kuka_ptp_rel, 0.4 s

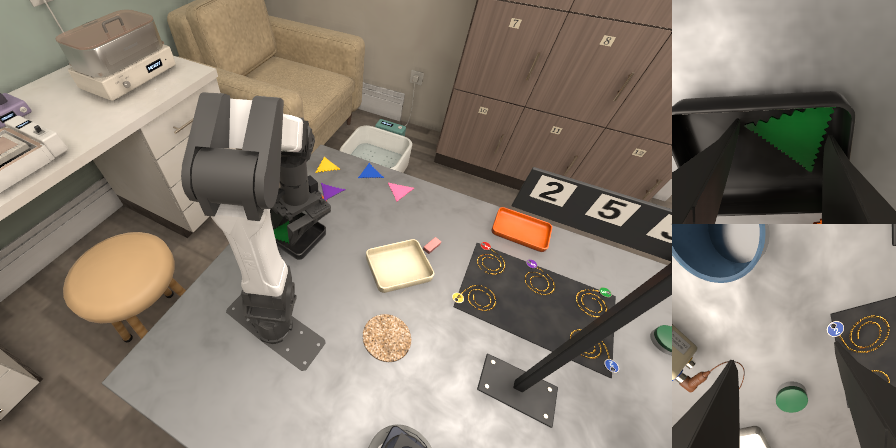R joints 0 4 99 77 89 -2, 307 -299 127, -1 1 -100, -4 100 1, 75. L joints -28 -1 130 51 90 -44, 233 425 16, 0 -1 -100, 28 96 0, 66. Camera -98 44 640, 52 37 -77, 58 -82 0

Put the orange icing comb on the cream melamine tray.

L: PTP_REL {A1 0.00, A2 -0.24, A3 -1.30, A4 2.88, A5 0.02, A6 -0.02}
